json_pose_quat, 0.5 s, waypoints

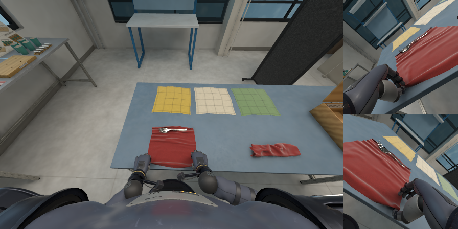R 283 -124 27, 6 0 -100, 100 -2 6, 41, tips 15 18 125, 21 73 126, 4 75 125, -12 75 122, -27 76 109. L 283 132 19, 21 0 -98, -98 2 -21, 0, tips 15 -43 122, 21 -56 125, 4 -55 124, -13 -52 122, -28 -54 109. Base. Head 0 54. Camera 123 0 716, 58 0 -81, 0 -100 0
{"right": {"position": [0.283, -0.124, 0.027], "rotation": [0.019, 0.712, 0.701, 0.021], "gripper": 0.041, "thumb": [0.015, 0.018, 0.125], "index": [0.021, 0.073, 0.126], "middle": [0.004, 0.075, 0.125], "ring": [-0.012, 0.075, 0.122], "little": [-0.027, 0.076, 0.109]}, "left": {"position": [0.283, 0.132, 0.019], "rotation": [0.073, -0.696, 0.710, -0.075], "gripper": 0.000, "thumb": [0.015, -0.043, 0.122], "index": [0.021, -0.056, 0.125], "middle": [0.004, -0.055, 0.124], "ring": [-0.013, -0.052, 0.122], "little": [-0.028, -0.054, 0.109]}, "base": [0.000, 0.000, 0.000], "head": [0.000, 0.948]}

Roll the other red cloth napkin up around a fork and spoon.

{"right": {"position": [0.283, -0.124, 0.011], "rotation": [0.020, 0.712, 0.701, 0.022], "gripper": 0.029, "thumb": [0.015, 0.027, 0.123], "index": [0.021, 0.068, 0.125], "middle": [0.004, 0.072, 0.125], "ring": [-0.012, 0.073, 0.122], "little": [-0.027, 0.074, 0.110]}, "left": {"position": [0.283, 0.132, 0.020], "rotation": [0.075, -0.696, 0.710, -0.076], "thumb": [0.016, -0.048, 0.120], "index": [0.020, -0.050, 0.123], "middle": [0.004, -0.055, 0.123], "ring": [-0.013, -0.053, 0.122], "little": [-0.028, -0.055, 0.109]}, "head": [-0.002, 0.948]}
